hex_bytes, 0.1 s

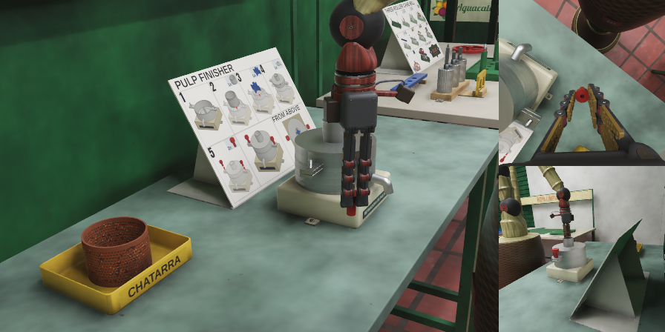R 155 389 843, -1 100 0, 7 0 -100, 27. Base. Camera 510, -2 37 93, 100 5 0

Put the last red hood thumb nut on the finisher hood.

7F77C178C80180B598DEE800800800
